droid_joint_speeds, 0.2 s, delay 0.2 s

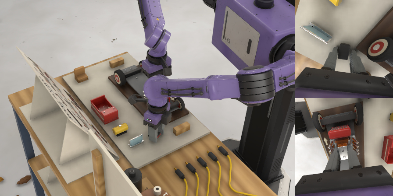R joints 119 28 62 114 85 81 -45, 415 -63 880, 1 0 -100, 99 14 1, 24. L joints 111 24 54 99 87 72 -13, 486 88 808, 0 0 -100, -84 -55 0, 35. Torso joints 669. Base. Camera 969 1025 1914, -32 -67 -67, -90 43 0

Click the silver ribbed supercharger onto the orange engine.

[0.00, 0.00, 0.00, -0.01, 0.00, 0.00, -0.01, 1.00, 0.01, -0.02, 0.00, 0.00, -0.01, 0.00, 0.00, 0.62, 0.000, 0.000, 0.000, 0.00]
